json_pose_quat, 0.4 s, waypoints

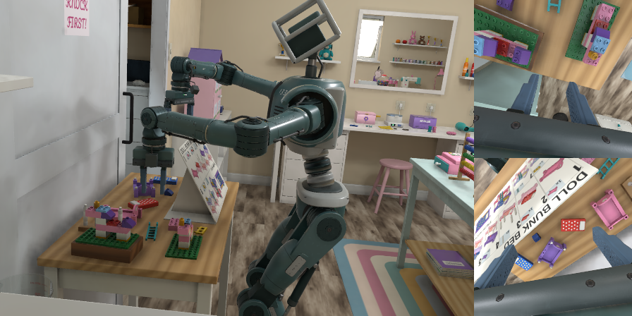R 484 -47 335, -1 0 -100, 51 86 0, 110. L 485 358 210, -1 0 -100, -100 -5 1, 42. Base. Camera 221 1621 638, 2 -97 -24, -100 -4 8
{"right": {"position": [0.484, -0.047, 0.335], "rotation": [0.003, -0.264, -0.964, 0.001], "gripper": 0.110}, "left": {"position": [0.485, 0.358, 0.210], "rotation": [0.005, 0.723, -0.691, -0.005], "gripper": 0.042}, "base": [0.000, 0.000, 0.000]}

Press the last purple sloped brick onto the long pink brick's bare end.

{"right": {"position": [0.483, -0.046, 0.336], "rotation": [0.002, -0.264, -0.965, 0.000]}, "left": {"position": [0.484, 0.359, 0.211], "rotation": [0.004, 0.726, -0.688, -0.004]}, "base": [0.001, 0.005, -0.136]}
